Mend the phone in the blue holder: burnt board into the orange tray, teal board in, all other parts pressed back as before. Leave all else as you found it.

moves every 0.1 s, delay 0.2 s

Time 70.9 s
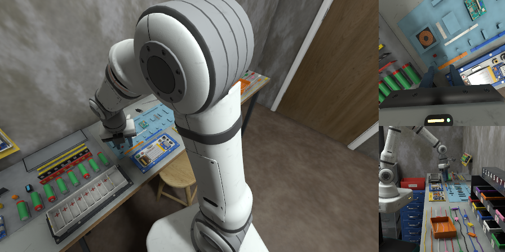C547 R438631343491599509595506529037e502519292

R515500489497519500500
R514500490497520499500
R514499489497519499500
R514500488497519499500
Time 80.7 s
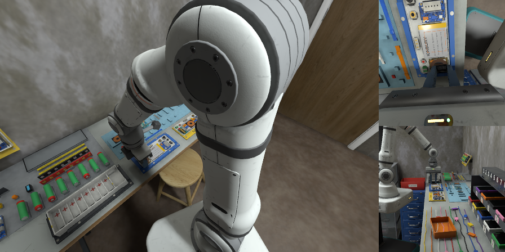C547 R457637328500600500571500430025e511516285

R500491500
R500489500
R500494500
R499495502
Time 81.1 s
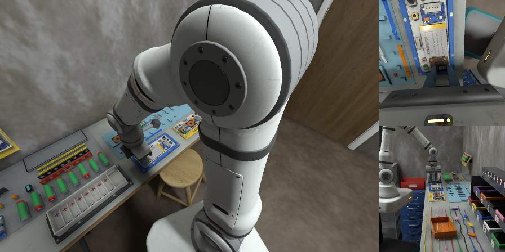C547 R457634328500600500571500430025e512516284

R496493509
R491493519
R485495531
R480497539
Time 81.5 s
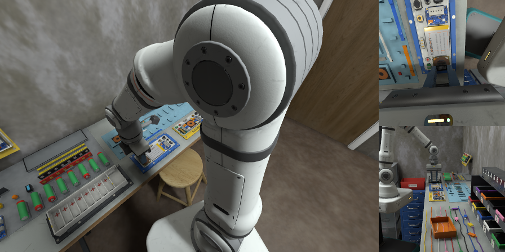C547 R456632331500600500571500430025e512516284

R477499545
R477500547
R477501548
R477501546
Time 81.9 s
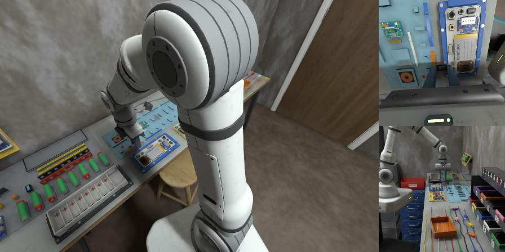C547 R447630348500600500571499430025e504519294

R480504539
R485506530
R491508520
R494510512
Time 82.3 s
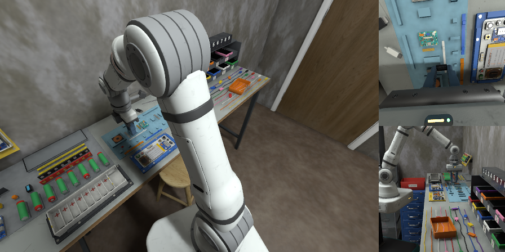C547 R438632365500600500571499430025e493525307

R497510505
R499509501
R501507500
R501505500
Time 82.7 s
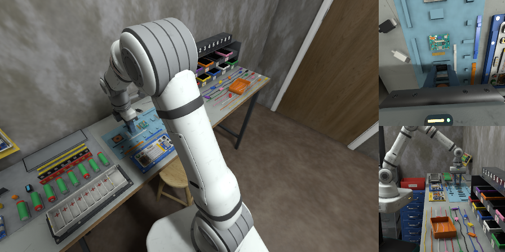C547 R436636370500600500571500430025e489528312

R500503500
hold
hold
R500501499500499500510
R500501500500500500509
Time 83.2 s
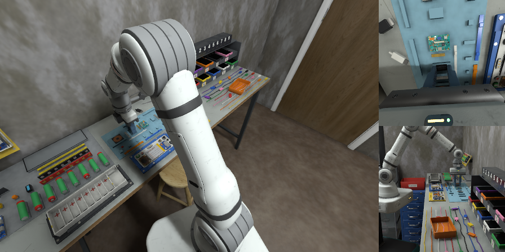C547 R436637370500600500571500430025e489529313

hold
hold
R500501499
hold
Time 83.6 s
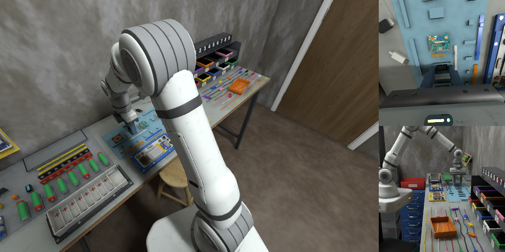C547 R436637370500600500571500430033e488529313

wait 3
R500495499500500500495
R501489498
R505485492
R510487483
R516489472
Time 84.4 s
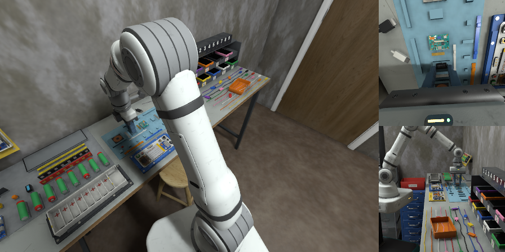C547 R436635370500600500571500430028e489528312

R521492463
R524495458
R525498456
R525500457
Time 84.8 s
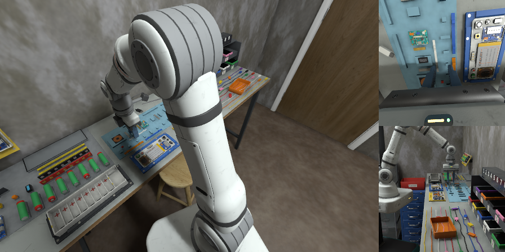C547 R444631357500600500571500430028e497523303

R524501458
R521502464
R517504472
R511507482
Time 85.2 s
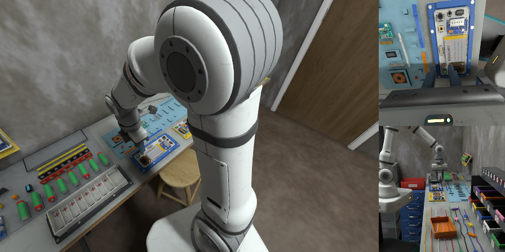C547 R454631339500600501571500430028e507517290

R506508489
R502509495
R501509498
R500508500
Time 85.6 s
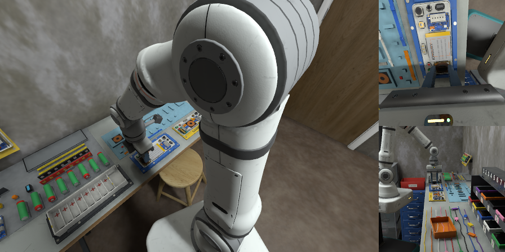C547 R458634332500600500571500430028e512516285

R500506501
hold
hold
hold
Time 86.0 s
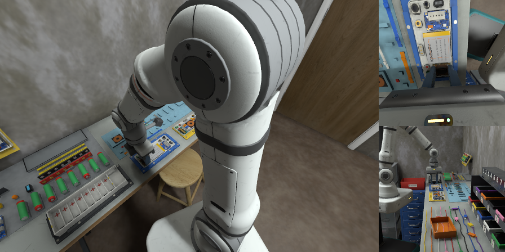C547 R458637332500600500571500430028e510516286

R500500500500500500495
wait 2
R500501500500500500495
hold
R500500500500500500495
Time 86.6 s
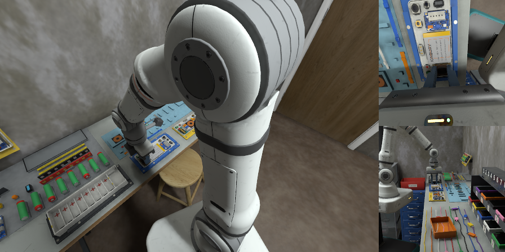C547 R458637332500600500571500430020e510517287

hold
R500500500500500500495
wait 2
R500494500
R501486501
R507475507
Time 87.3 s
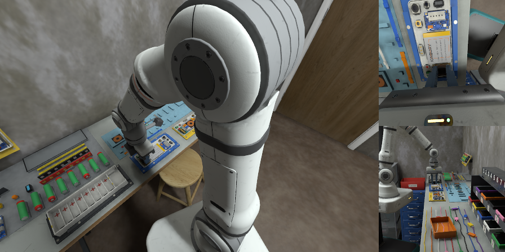C547 R458637332500600500571500430019e510516286

R515470516
R525474527
R532482534500500499500
R536491539
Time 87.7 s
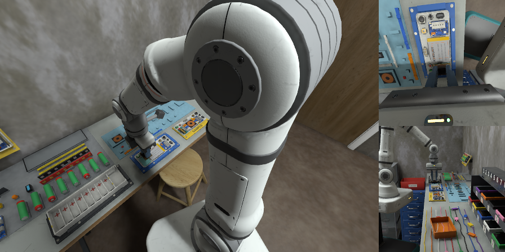C547 R461628335500600500571500430019e516516283

R538497541
R539501542501500499500
R539501542
R540501542
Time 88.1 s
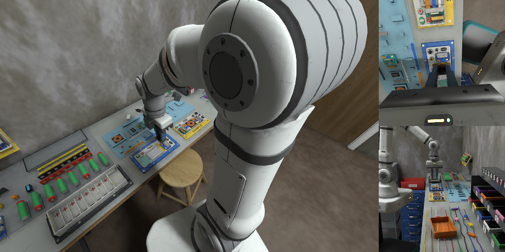C547 R476623351500600499571499430019e518516284

R539500542501500498500
R539501542
R539501542
R540501542501499499500
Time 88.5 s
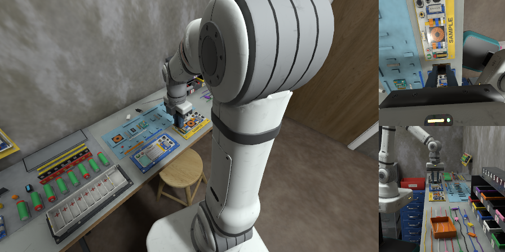C547 R492623368501600500571499430019e517517293

R539501542
R539501542502500499500
R539501542
R539500542
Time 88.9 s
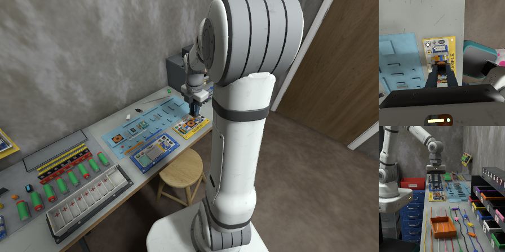C547 R508623386501600501572499430019e519520305

R539501542
R539501542501500499500
R539501541
R539500541501500499500
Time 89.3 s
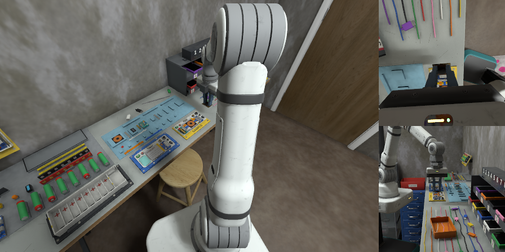C547 R525623403502600502571500430019e523525318

R539501542
R538500541501500499500
R538500541
R538500541501500499500
